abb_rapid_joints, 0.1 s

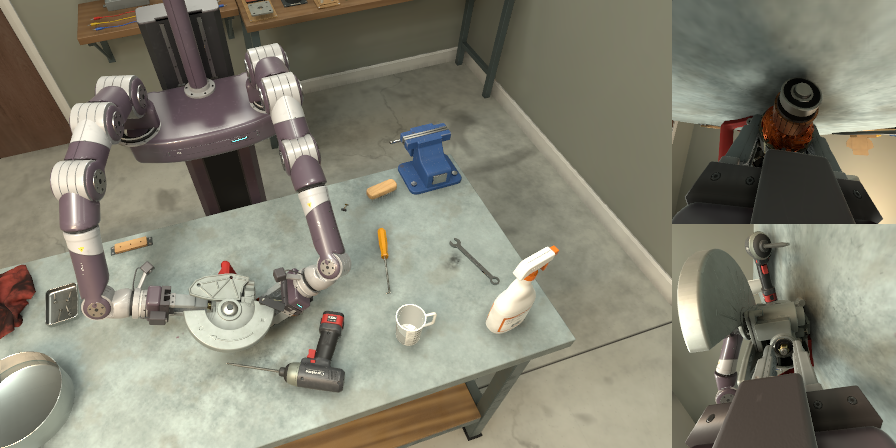R joints 17 74 11 65 -105 -77 124, 559 -121 986, 18 93 -32, -13 -30 -95, 26. L joints 1 82 23 19 -126 -74 -130, 590 23 934, -7 -78 -62, 98 -18 11, 62. Torso joints 831. Base. Camera 1210 42 2007, -60 16 -78, 30 95 -3
T_ROB_R: MoveAbsJ [17.0,74.4,10.5,65.5,-104.7,-77.1,124.1], vmax, fine, tool0;
T_ROB_R: g_MoveTo 26.3;
T_ROB_L: MoveAbsJ [0.9,82.5,23.2,18.8,-125.6,-73.7,-129.6], vmax, fine, tool0;
T_ROB_L: g_MoveTo 61.6;
Set_torso [831.0];
Set_base [0.0,0.0,0.0];

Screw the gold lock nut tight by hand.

T_ROB_R: MoveAbsJ [19.0,73.6,10.2,65.8,-106.5,-78.2,124.7], vmax, fine, tool0;
T_ROB_L: MoveAbsJ [0.9,83.6,22.1,18.3,-126.0,-73.6,-129.1], vmax, fine, tool0;
T_ROB_L: g_MoveTo 51.6;
